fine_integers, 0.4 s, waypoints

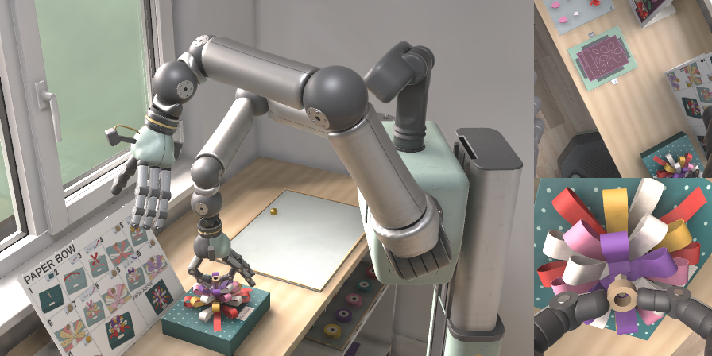R 476 -166 123, -6 0 -100, -100 -6 6, 18, tips 0 -19 128, 23 91 138, 0 16 131, -23 90 138. L 589 197 551, 37 22 -90, 52 -85 0, 126, tips 0 76 145, 23 -74 147, 0 -74 147, -23 -74 147. Base. Camera 340 1322 1167, 0 -89 -45, -100 0 -1
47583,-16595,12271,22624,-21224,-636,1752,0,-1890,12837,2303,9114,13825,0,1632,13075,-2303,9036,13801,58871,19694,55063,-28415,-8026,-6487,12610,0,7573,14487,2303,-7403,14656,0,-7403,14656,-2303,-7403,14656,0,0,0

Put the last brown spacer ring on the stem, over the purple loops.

47583,-16595,11071,22628,-21234,-631,293,0,-1713,12802,2303,9059,13829,0,1355,12964,-2303,9044,13792,58905,19724,55018,-28375,-7984,-6420,12610,0,7573,14487,2303,-7402,14656,0,-7403,14656,-2303,-7403,14656,13,17,5
